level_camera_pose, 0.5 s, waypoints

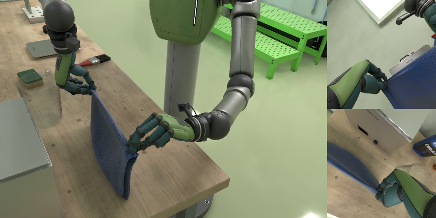R -195 465 737, 57 76 32, -67 65 -37, 0, tips 16 32 124, 22 47 125, 5 46 125, -12 47 122, -28 49 109. L -43 459 501, -78 45 -45, 39 90 22, 0, tips 16 -39 125, 25 -53 126, 5 -52 126, -10 -43 56, -22 -42 51. Camera 1511, 3 58 82, 100 -5 0
R451616434557576532433565463000t500500500i500500500m500500500r500500500l500500500 L489615375422545455539590522000t500500500i500500500m500500500r500500500l500500500

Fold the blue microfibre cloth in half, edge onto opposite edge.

R468628444564568535440573467000t501517495i498490496m500496498 L506626385420539454534592519000t501480492i496512495m500509495
